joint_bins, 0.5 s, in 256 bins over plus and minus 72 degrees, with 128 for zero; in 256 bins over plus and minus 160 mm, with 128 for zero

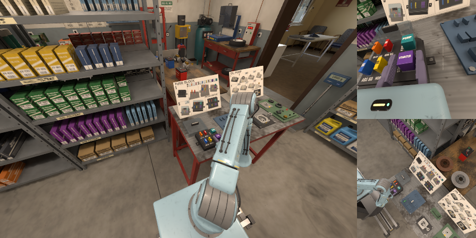R joints 46 62 -24 135 65 141 -56, 380 -301 939, 99 0 -11, 0 -100 -1, 39. Torso joints 590. Base. Camera 16 153 1582, 67 -27 -69, -38 -93 0

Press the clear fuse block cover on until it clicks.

125 106 112 131 106 116 147 138 128 128 128 128
